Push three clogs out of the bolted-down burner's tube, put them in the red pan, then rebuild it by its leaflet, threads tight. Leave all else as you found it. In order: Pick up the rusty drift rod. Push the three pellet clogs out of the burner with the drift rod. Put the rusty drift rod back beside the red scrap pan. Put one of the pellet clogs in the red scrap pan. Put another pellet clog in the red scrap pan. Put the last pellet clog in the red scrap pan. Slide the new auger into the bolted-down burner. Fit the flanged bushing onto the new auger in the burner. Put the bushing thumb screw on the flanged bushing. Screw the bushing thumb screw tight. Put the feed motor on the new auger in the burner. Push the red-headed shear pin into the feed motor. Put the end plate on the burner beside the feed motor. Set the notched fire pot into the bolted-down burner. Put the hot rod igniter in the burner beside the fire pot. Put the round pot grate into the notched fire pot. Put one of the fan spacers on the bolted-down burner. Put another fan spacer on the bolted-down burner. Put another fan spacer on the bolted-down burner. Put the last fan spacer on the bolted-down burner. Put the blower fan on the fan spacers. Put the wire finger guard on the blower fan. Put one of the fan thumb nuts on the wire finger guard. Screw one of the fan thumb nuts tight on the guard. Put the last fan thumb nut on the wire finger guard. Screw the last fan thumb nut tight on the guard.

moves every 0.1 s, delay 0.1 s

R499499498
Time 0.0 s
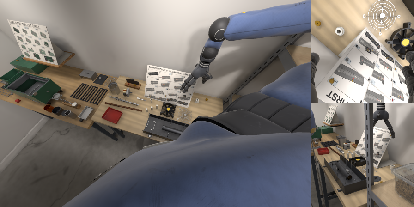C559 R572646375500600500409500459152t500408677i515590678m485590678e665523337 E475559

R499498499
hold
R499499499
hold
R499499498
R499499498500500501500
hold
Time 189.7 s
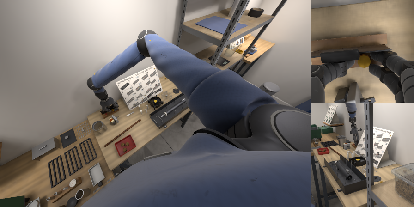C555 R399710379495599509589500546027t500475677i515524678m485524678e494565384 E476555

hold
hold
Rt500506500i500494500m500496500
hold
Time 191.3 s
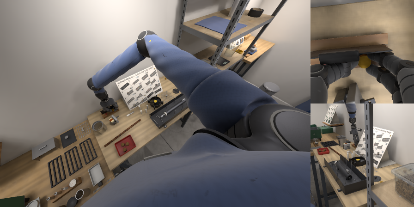C555 R399710379495599509589500546013t500482676i515518678m485517678e494565384 E476555

hold
hold
R499487499
R500475499
R506462499
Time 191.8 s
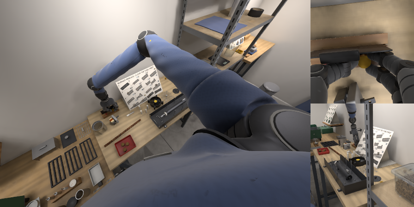C555 R399707379495599509589500546013t500482676i515518678m485517678e495561384 E476555

R515459498500501500500
R532470497500503500500
R548488496500504499500
R556499496499504499500
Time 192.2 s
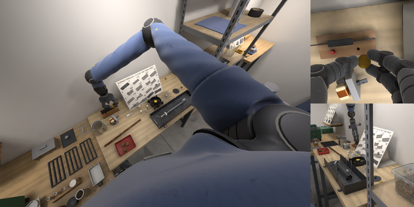C555 R409693378495599510590501543013t500482676i515518678m485517678e508553390 E476555

R557500496499504499500e546496514
R557500496500504499500e545495512
R556500495500504499500e547498511
R555500495500505499500
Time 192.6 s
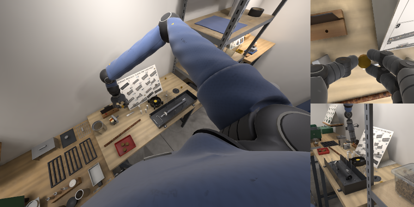C555 R433694377495599510592500538013t500482676i515518678m485517678e527550395 E476555

R556501495499505499500
R556500495499504500500e551497506
R556500495500504500500
R556499495500504499500
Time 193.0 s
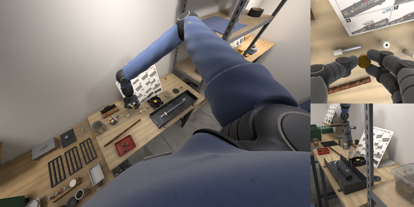C555 R457694375495599510595501532013t500482676i515518678m485517678e549550397 E476555

R556499495500504499500
R555499496500505499500
R555500496499505499500e553498495
R555500496500504499500e555497492
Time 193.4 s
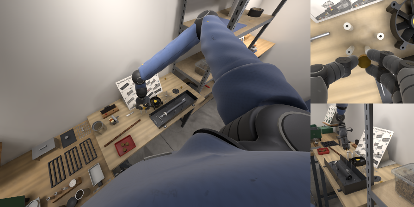C555 R482695374497599510597501525013t500482676i515518678m485517678e571549396 E476555

R555499495500504500500e558498490
R556499495500504500500
R556501495500504499500
R553498496500504499500
